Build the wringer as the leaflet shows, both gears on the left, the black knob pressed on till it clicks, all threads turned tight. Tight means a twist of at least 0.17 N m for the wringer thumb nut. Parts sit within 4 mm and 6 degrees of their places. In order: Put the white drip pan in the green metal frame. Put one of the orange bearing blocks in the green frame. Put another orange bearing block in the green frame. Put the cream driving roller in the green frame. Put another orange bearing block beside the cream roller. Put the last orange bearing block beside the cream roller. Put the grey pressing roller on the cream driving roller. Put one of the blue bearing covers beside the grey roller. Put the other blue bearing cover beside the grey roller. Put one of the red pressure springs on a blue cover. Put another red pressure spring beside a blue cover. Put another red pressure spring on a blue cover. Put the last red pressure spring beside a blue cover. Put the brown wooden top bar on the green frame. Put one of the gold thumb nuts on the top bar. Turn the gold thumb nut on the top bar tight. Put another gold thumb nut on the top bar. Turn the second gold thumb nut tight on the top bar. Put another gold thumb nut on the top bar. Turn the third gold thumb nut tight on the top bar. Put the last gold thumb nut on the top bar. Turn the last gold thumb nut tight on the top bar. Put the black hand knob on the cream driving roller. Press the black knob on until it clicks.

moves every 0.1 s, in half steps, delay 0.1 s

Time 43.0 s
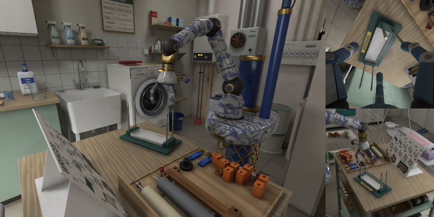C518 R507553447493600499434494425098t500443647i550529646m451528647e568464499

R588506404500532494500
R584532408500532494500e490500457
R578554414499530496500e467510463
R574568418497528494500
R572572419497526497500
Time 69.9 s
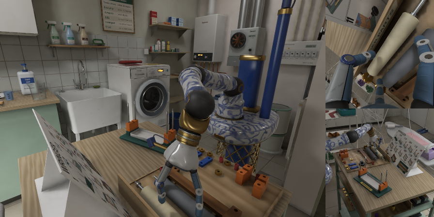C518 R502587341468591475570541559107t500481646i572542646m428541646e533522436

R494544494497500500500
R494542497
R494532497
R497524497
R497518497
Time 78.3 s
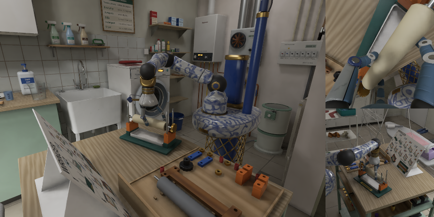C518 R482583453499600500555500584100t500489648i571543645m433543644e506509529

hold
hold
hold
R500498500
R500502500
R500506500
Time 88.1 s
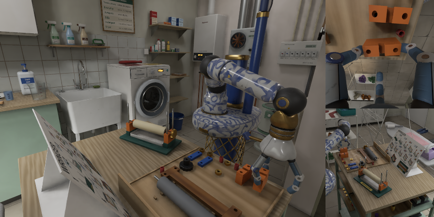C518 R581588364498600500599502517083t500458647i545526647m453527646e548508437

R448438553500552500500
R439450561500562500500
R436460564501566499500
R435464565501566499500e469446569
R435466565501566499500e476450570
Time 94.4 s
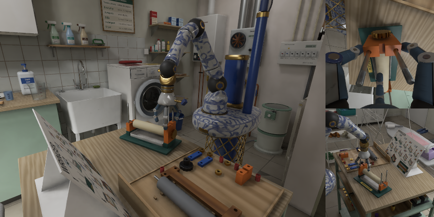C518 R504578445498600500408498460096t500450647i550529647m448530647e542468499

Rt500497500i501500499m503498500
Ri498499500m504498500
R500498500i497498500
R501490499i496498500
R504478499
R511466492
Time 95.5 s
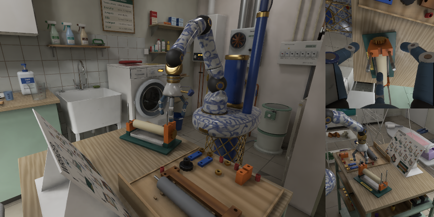C518 R513562437498600500407498464096t500444647i549528647m452528647e554463498

R582480427500510500500
R586524422500510497500
R585554421500510497500e463524447
R585564421499510499500e463530436
R586564422499510499500e472534427
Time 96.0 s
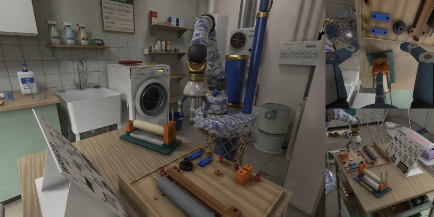C518 R535565416499600501404499473096t500444647i549528647m452528647e550467485

R588562424499510499500e483538419
R585562424499510499500e493542415
R581560428499508499500e502544415
R572554434497508500500e509542422
R563548442497508500500
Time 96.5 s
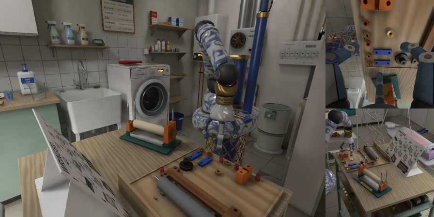C518 R557581396499600501402500481096t500444647i549528647m452528647e549478463

R550538454
R539530465499504499500
R526520478
R510508490
R501500499499500501500
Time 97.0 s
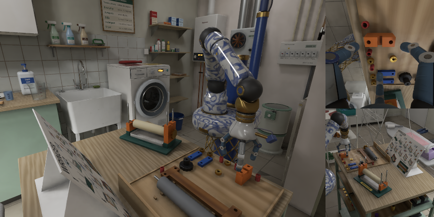C518 R568589386500600500401500485096t500444647i549528647m452528647e552484453

hold
hold
R497512500i497498500m503498500
R497524500t500509499i486492499m514492499
R499528499t500501500i496498500m504498500
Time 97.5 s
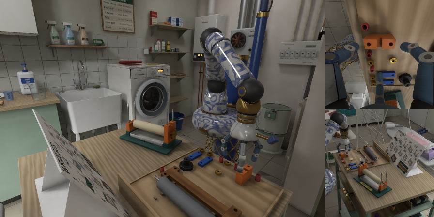C518 R568591386499600500401499485094t500444647i547527647m453527647e552485452

R500526500i503501500m497502500
R500520500
R500516500i505503500
Rm498501500
hold
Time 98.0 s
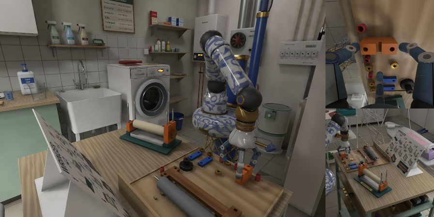C518 R568597386499600500401499485093t500445647i547527647m453528647e552488450

hold
Rt500512500i490494500
hold
hold
Rt500510499i492494500
Rt500513498i489490499
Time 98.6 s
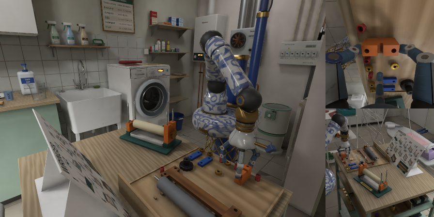C518 R568597386499600500401499485085t500453647i542526647m453528647e552488450

Rt500516497i486487498
Rt500517497i486484497
Rt500518496i487481497
Rt500518496i489478496
hold
hold
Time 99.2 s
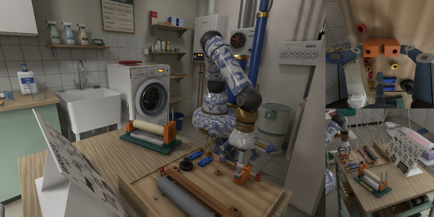C518 R568597386499600500401499485083t500456647i542527647m453528647e552487450

R497482503500498500500
R491462508500492500500
R478448518500480500500
R463442528500468500500e472472549
R448438539501452499500
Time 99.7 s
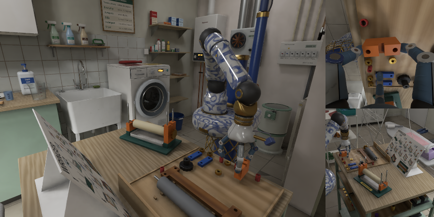C518 R565588388499600500403499475084t500457647i545525647m453528647e549482457

R438438548501442499500
R432440554500436500500
R431442555500434500500
R428444555501434499500
R428446555503434500500
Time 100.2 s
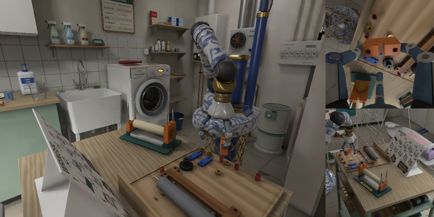C518 R546571404500600499436499423084t500457647i545525647m453528647e542474477

R428444555503434500500e480486569
R428444555501434501500e480490569
R428444555500434500500
R431444555501434499500
R431444555503434500500
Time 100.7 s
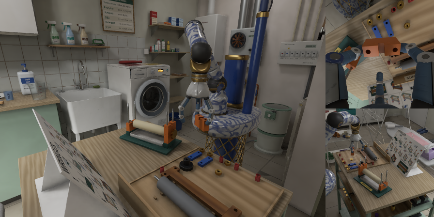C518 R529558417499600500486500401084t500457647i545525647m453528647e538470496

R428446555501434501500
R428450555500434500500e476510556
R428458555501434499500e468518553
R428476555503434500500e464524549
R431492555501434501500e462530547
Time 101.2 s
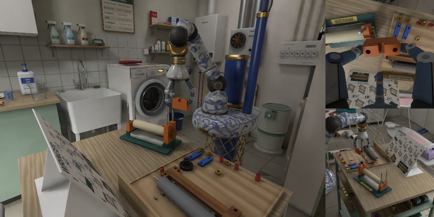C518 R510545432500600501546501411084t500457647i545525647m453528647e532473511

R431498555500434500500
R430500554500434500500
R430502554501434501500
R431502555501434501500
R431502555501434501500
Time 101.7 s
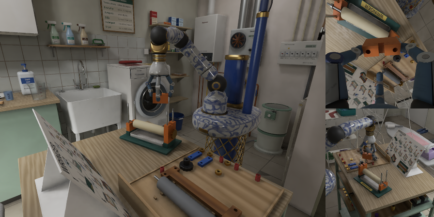C518 R492545447499600501589501454084t500457647i545525647m453528647e522483523

R431500555500434500500
R431500555500434500500e468544530
R431502555501434501500e473544526
R434506552501438501500e477538519
R440508547501442501500e480534517
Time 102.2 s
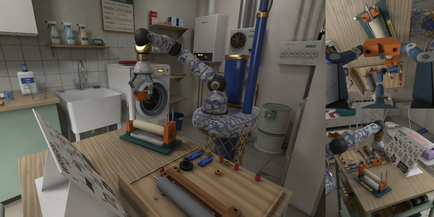C518 R473545462500600501599500514084t500457647i545525647m453528647e515495531

R451510539501452501500e484528512
R461510529501464501500
R480506517501480501500
hold
hold
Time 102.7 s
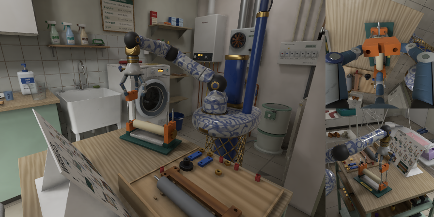C518 R463547470500600501589500545084t500457647i545525647m453528647e512499533

hold
R500500497
R499502496500504500500
R494504494500510500500
R493506493500510500500
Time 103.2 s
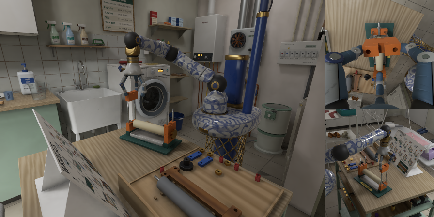C518 R463548470500600501590500543084t500457647i545525647m453528647e512499532

R494506494500508500500
R497508494
R500510497500502500500
R500510500
R499510501
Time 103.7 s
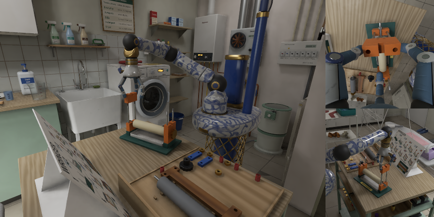C518 R462550468500600501592500539084t500457647i545525647m453528647e511500531

R500510500
R500500500
hold
hold
hold
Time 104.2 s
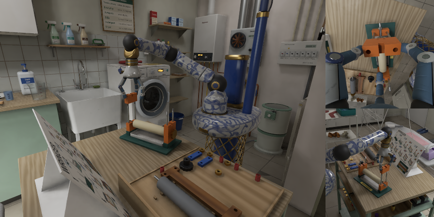C518 R462551469500600502592500538084t500457646i545526647m453528647e511500531

hold
hold
R500498500
R500496500
R500492500
hold
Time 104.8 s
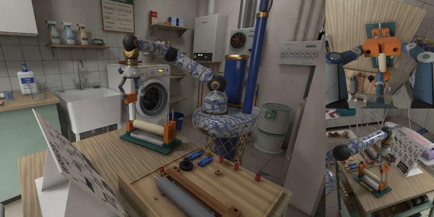C518 R462550469500600501592500538084t500457646i545526647m453528647e511500531

R500502500500502500500
R500508500
R500510500
R500508500
hold
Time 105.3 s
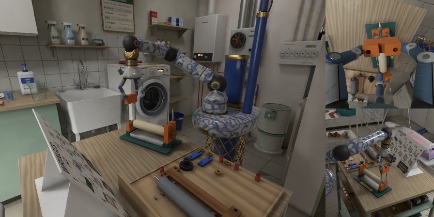C518 R462552469500600501593500538084t500457646i545526647m453528647e511500531

hold
R500516500
R500536500
R500552500
R500560500
